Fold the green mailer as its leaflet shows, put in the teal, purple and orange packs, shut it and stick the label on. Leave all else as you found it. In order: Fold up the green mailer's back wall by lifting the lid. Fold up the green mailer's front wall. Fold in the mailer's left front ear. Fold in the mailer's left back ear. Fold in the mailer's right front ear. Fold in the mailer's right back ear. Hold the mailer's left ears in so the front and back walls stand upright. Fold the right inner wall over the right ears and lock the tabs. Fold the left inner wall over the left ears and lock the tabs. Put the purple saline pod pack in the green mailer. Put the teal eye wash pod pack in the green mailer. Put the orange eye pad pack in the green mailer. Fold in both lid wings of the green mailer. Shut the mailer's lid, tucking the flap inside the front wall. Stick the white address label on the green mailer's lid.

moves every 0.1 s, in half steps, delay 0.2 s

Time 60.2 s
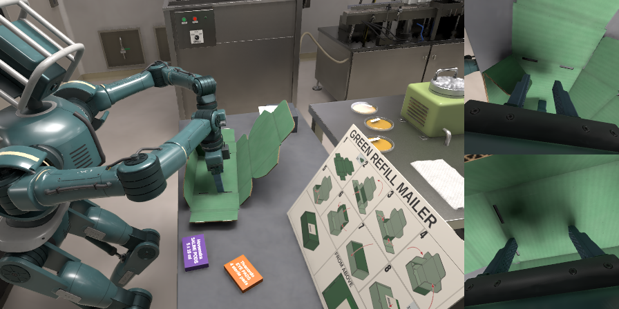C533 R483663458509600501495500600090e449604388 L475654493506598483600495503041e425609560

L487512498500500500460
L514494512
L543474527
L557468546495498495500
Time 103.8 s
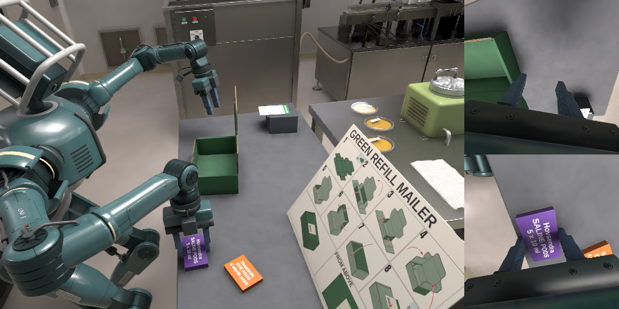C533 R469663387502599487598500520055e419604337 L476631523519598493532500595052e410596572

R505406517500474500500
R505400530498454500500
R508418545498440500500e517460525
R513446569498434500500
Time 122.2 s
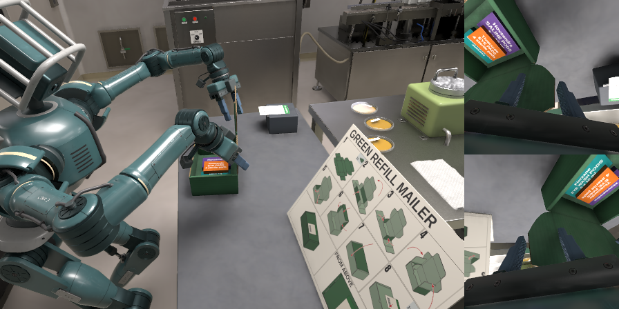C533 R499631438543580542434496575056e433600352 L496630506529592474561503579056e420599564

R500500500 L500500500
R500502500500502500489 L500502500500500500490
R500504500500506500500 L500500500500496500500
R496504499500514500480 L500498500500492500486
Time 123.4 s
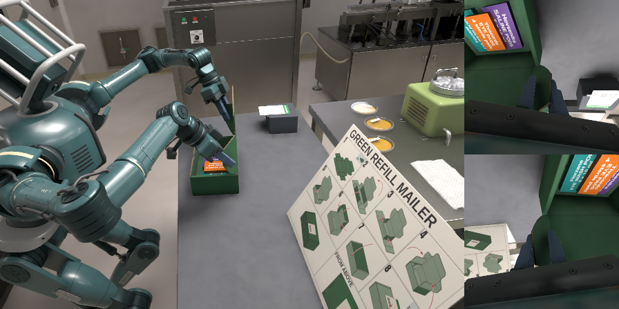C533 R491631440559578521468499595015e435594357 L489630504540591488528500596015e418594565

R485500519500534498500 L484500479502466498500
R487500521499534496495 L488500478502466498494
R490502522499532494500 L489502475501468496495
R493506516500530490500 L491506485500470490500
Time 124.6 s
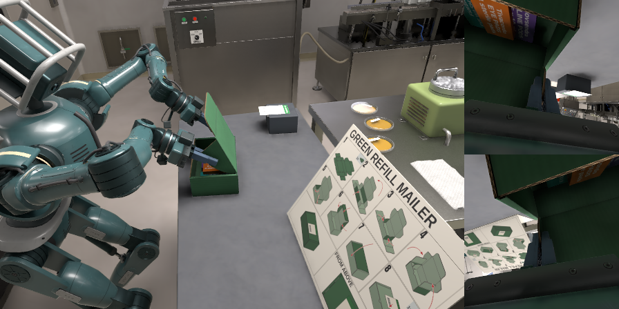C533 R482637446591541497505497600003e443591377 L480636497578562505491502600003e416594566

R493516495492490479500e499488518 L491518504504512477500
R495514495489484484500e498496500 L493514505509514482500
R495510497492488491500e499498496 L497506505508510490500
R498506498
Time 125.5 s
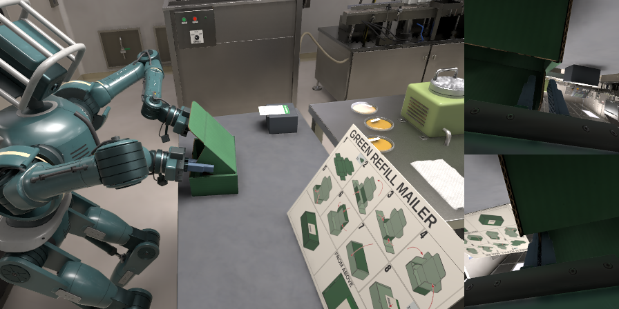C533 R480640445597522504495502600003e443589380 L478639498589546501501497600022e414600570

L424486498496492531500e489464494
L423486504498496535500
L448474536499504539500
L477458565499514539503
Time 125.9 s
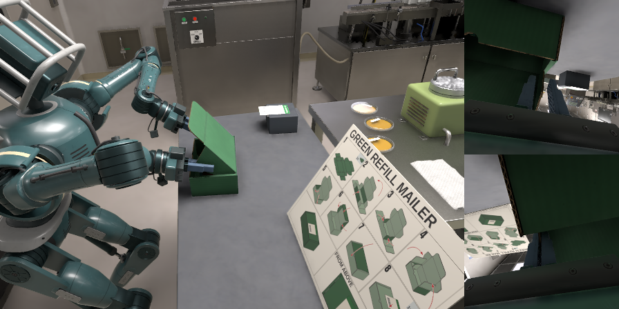C533 R480640445597522504495502600003e443589380 L467637497582557503496500600022e413595569

R500504500 L503438562507532529500
L522424543522550520523
L536422522531558515500
L546428508531558513500
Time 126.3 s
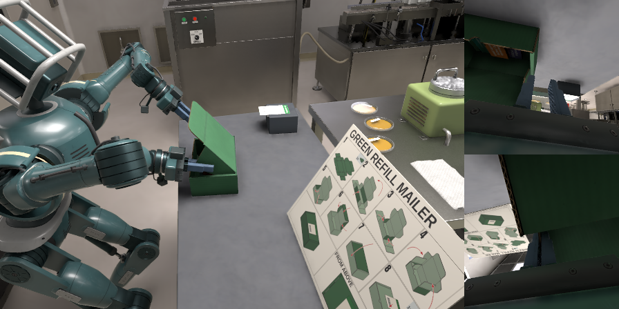C533 R480640445597522504495502600003e443589380 L461627508563578495512496599029e397594579

L555434492531558513500e540462464
L560440481532560510524e552456450
L550456460532560510500
L538472442532558510500
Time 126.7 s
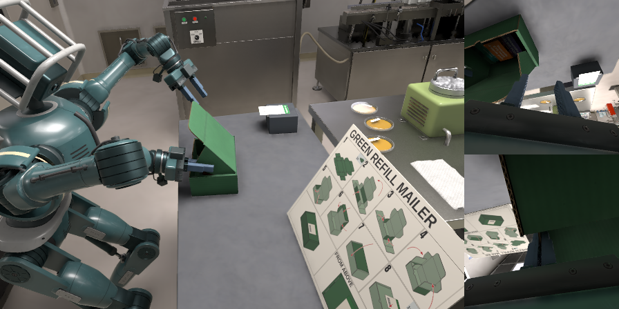C533 R480640445597522504495502600003e443589380 L469613510552585489549482585047e401589575

L529486426530558511500
L523496416531558513500
L518502411531558513500e558474406
L512502408530556511500e550476404
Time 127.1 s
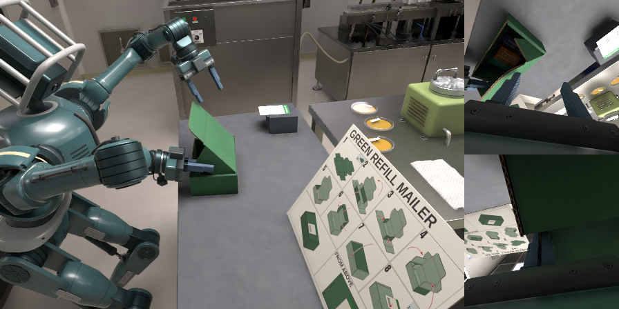C533 R480640445597522504495502600003e443589380 L478606498539592489581472551071e415581561

L489508408521540506500e534482419
L468516414511524504500e520488442
L464526448504510501500
L470534479
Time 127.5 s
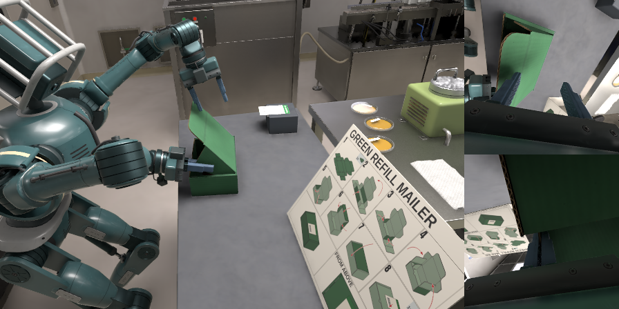C533 R480640445597522505495502600003e443589380 L479608477527596496596473509071e426576538

L481544495
L489550498498500500500
L500550500
L508548501
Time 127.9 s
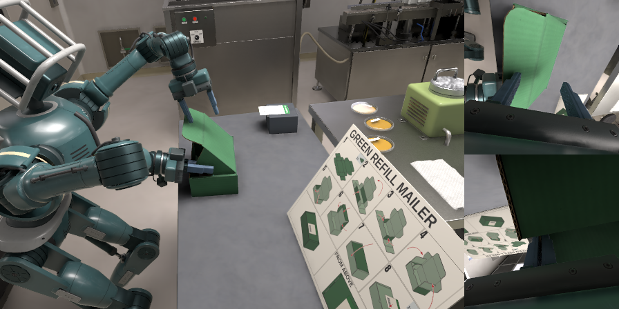C533 R480641445597523505495502600003e443589380 L473613472527596497596474505071e426577539

L514540501
L516534501
R500494502 L523538502
L523536502
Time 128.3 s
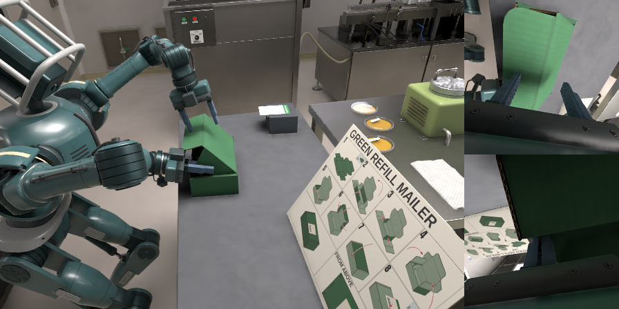C533 R480641445597522504495502600003e444590380 L473620472525597496597475505071e428581540

L511520502
R495490505501498504519 L500502502e493492507
R493490505 L496490501
R487490504501500508500 L496480499
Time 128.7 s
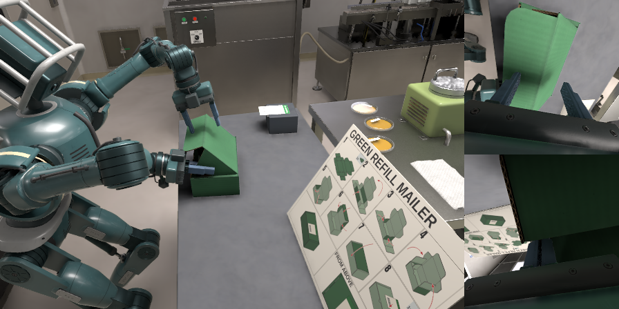C533 R480641445598521503496503600003e444589381 L474621472524597497597476505071e428580540

R471492499501502528500 L500482500
R451490497501502551500 L502488502
R432488496499500563500
R427492489500500567500
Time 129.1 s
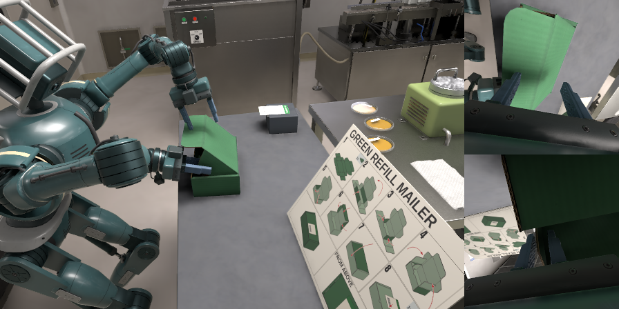C533 R477639445596529503496502600022e443587379 L473617472526597497597474505071e427579540

R452496458507498562500 L498504500
R489498427516498552500 L496506501
R530500419516498544500 L494510499
R559500432511496537500 L492514499
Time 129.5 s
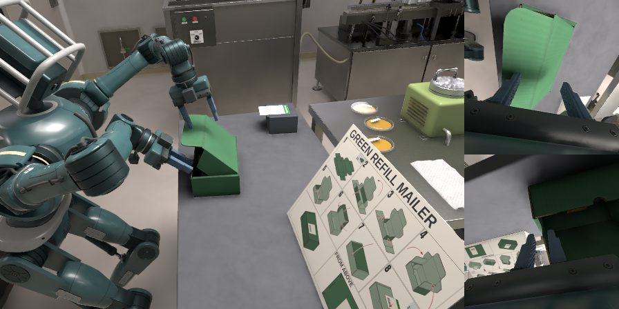C533 R464637439569572506495496600022e432586358 L473617472527596496596474506070e427579541

R578500449504496534500 L492516499499500496500
R587502464502496532500 L492514499501500494494
R593504485501496530500 L490512500501500492500
R596508501501496528500 L488514500500500490489
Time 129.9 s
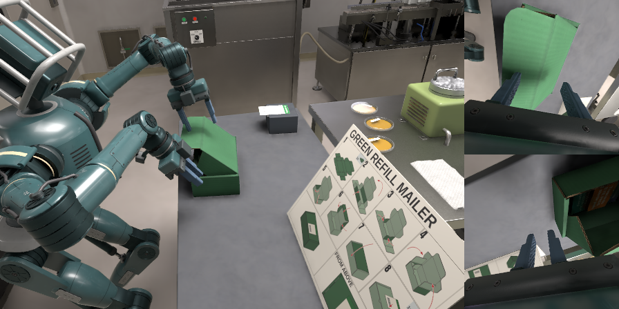C533 R474637426550586513495488599022e426592347 L471619472528596496596473506070e427579541

R597510511501496528500 L484520501500500488500
R593512518501496528540 L482524501501498484494
R575512543501496530540 L482522501501498484500
R554514574501496530540 L484520499501500486494
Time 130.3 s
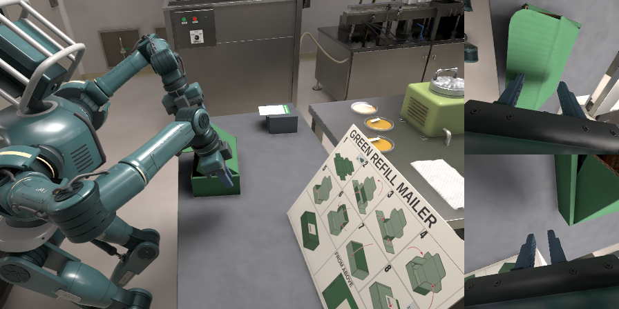C533 R494639425529594516495485599022e434594356 L469622472535594497594465506058e426580544

R533516594501496528538 L484518499500500488500
R520518598500496522500 L488516500500500490500
R506518601501498514500 L492508499e494494503
R497522596501500504523
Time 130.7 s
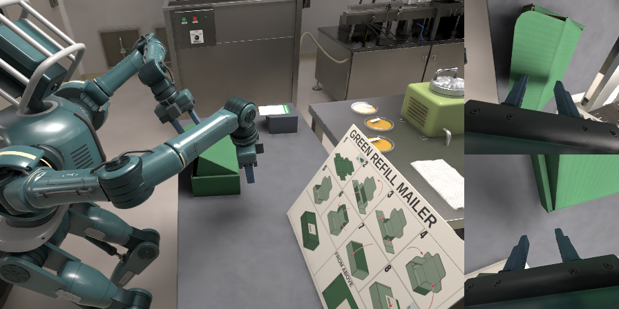C533 R506642439505598519496481598050e446597380 L465626472545589498589455506046e425579546

R487530586500500500500
R483532572
R487522543
hold
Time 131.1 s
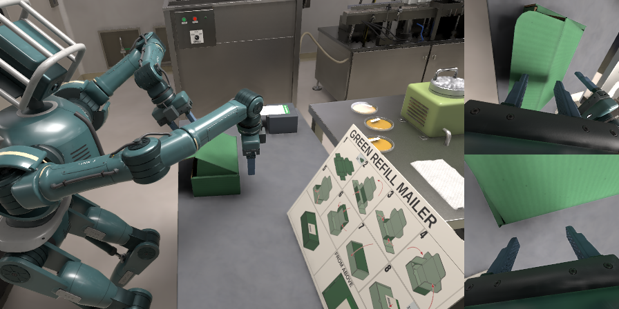C533 R505648461498598519496481598082e449601403 L464627472547588498588453506046e424579546

R500500500
hold
R500502498 L502502500500500500494
R488510492 L508500499500502502500
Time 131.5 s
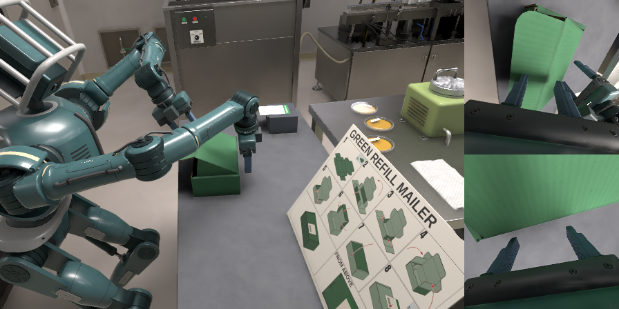C533 R504650464499598519496481598082e449602404 L464627472547588498588453506046e424579546

R475516488e501496461 L516500497499502504500
R476514490 L522510498499502504500
R483508497 L524520500501500504500
L529524501501500504500
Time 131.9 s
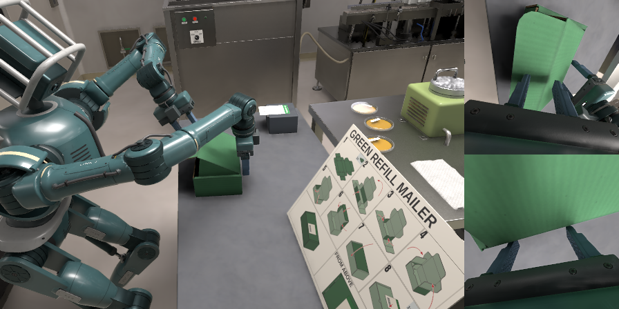C533 R501652463499598519496481598082e449602399 L465627471546589497589455505040e424579546

L531522502
L531518503500500500500
L525516502
L513520502500500488500
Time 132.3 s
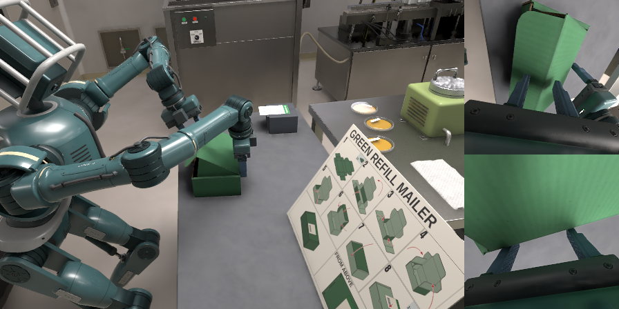C533 R500652462500598519497481598082e449601397 L470631471542591497591459505041e427583545

L500526502500498476500
L494528501501498473500
L492524501500500480500
R494506501 L490524502501500484500e498496500
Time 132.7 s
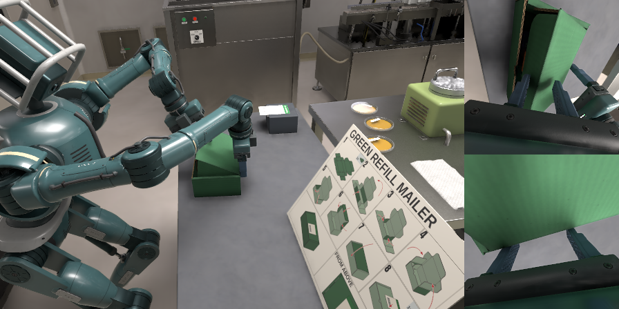C533 R500652462500598520497480598082e449601397 L471635471550587497587450506040e427584546

R498506502 L488522502500498488500
L482516499501500504500
L473514497498500525513
L469516498499502537500
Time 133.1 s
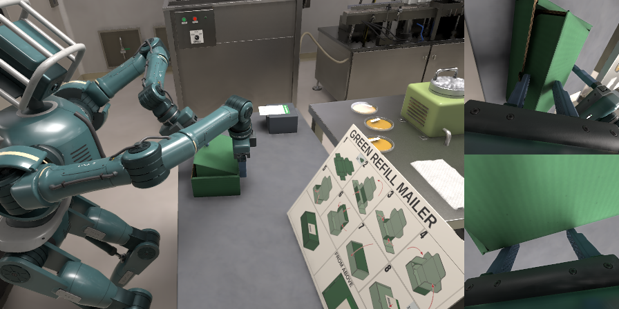C533 R500653462499598519496481598082e449601397 L469640471558581498581442506041e427584546

L469522497499502539500
L478530500500502535500
R502496498 L486534499499502531500
R508480490498500498500 L492532499498502525500
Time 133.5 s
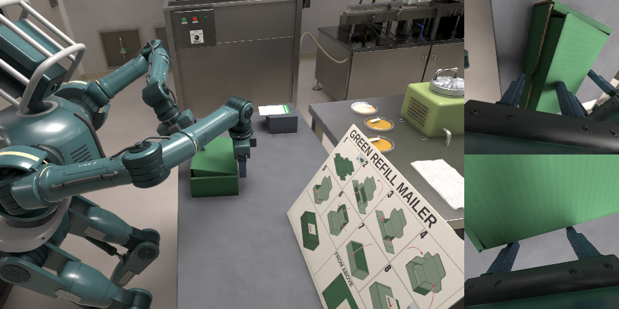C533 R500653463499598519496481598082e449601397 L463643471536593497593464505055e428587546

R515460481497502496460 L496524499499500516500
R511450474497502494460 L498514500500500510500
R504454465495502495460 L498512500
R493460461495502497460 L498492500
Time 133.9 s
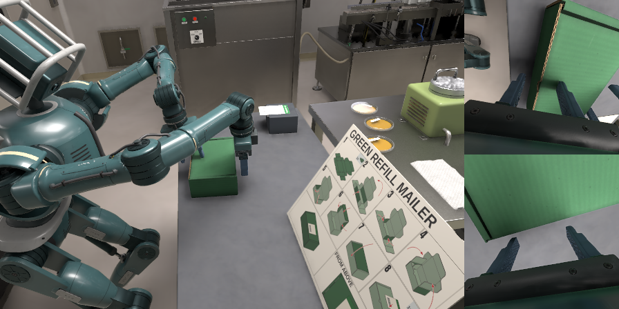C533 R501649461500598518496482598082e448599397 L462647471524597496597477505055e430590545

R484466458497502496500 L503472506500500500473e491482504
R476474456497500496500 L526456534501500486500
R467482453495500495500 L549456566501500471500
R463490456495502495500 L560462585502500465500
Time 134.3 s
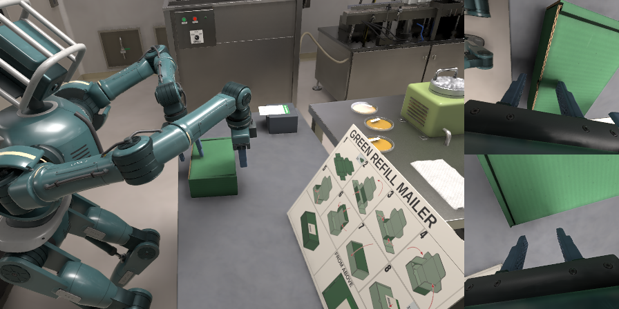C533 R500640453504599515497485599047e447594390 L462645471522598496598478504048e429589545

R462498456495502497500 L563464588503500463500
R459500455497500496500 L562466586503498463500
R462500458497500496500 L564470586501498463500e452512558
R477500476 L565482588503500463500e453520555
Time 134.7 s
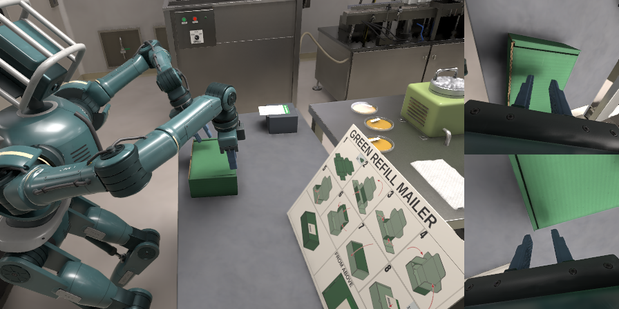C533 R493637443508599512497488599034e443591377 L473637487544590498590456504028e421588558

R492500491 L565494590503500463500e455530553
L565504590501498463500
L565506590501498463500
L565506590503500463500
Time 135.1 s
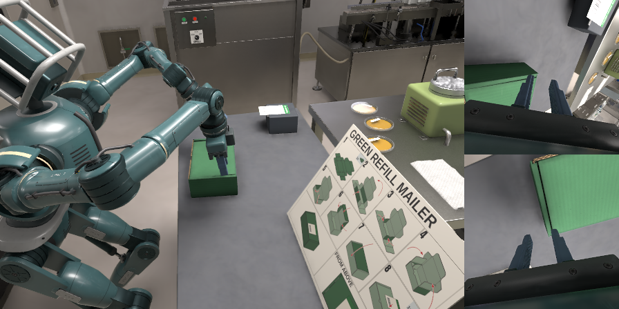C533 R488637437510599511497489599034e440591369 L487633506566575500575434503028e411592570

L565506590503500463500
L563508590501498463500
L561512591501498463500
L552532586501498463500
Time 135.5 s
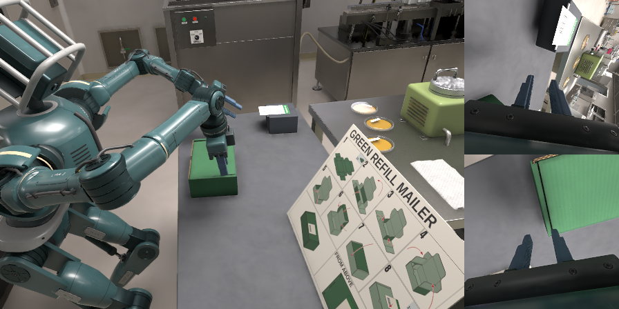C533 R488637437510599511497489599034e440591369 L502634528585552501552415502028e401604580

L538548576502500465500
L518538545502500477500
L505514515e496510501
Le500494500
